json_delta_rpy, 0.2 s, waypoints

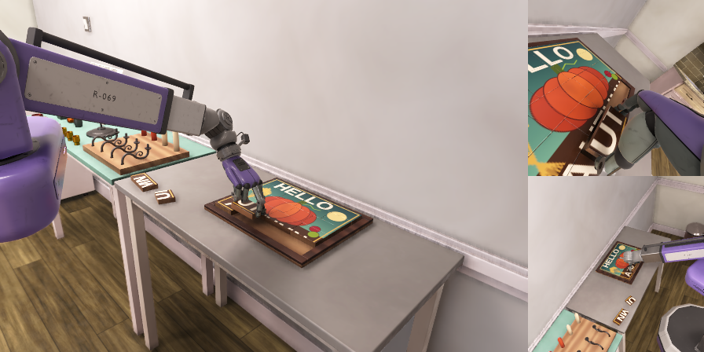R 550 207 782, 0 0 -100, 36 -93 0, 81, tips 15 -2 122, 24 95 122, 7 94 123, -8 29 64, -17 31 56. Base. Camera 230 -632 1258, 36 84 -40, 92 -39 2

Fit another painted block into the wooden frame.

{"arm": {"position": {"x": -1.9, "y": -1.7, "z": -7.0}, "rotation": {"roll": 1.1, "pitch": -0.8, "yaw": 0.0}, "grip": 0.71, "thumb": {"thumb_x": -0.2, "thumb_y": 15.9, "thumb_z": 0.0}, "index": {"index_x": -0.3, "index_y": -5.2, "index_z": 1.0}, "middle": {"middle_x": -0.1, "middle_y": -9.3, "middle_z": -0.2}, "ring": {"ring_x": -0.4, "ring_y": -0.2, "ring_z": -0.9}, "little": {"little_x": 0.1, "little_y": 0.0, "little_z": 1.4}}, "base": {"forward": 0.0, "left": 0.1, "turn_left": 0.0}}
